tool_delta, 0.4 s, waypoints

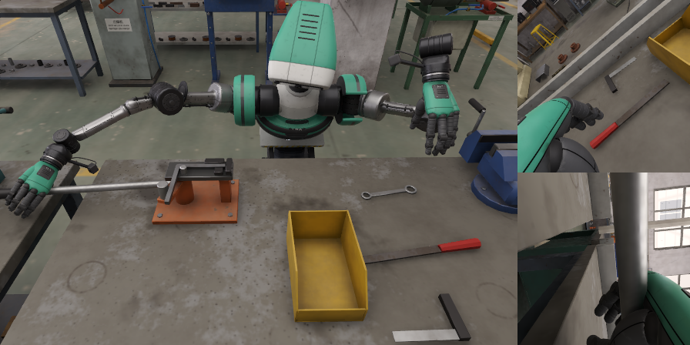R -650 663 641, -62 65 -44, 34 -29 -90, 23, tips 16 27 125, 21 65 125, 4 65 125, -12 65 122, -27 68 109. L 419 466 709, 0 100 -1, -2 1 100, 96, tips 15 12 123, 21 -106 124, 4 -106 125, -13 -107 122, -28 -104 102. Camera 707, 0 64 77, 100 0 0

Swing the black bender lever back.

R506518503507498499484t501512498i500499500l500499500 L500500501
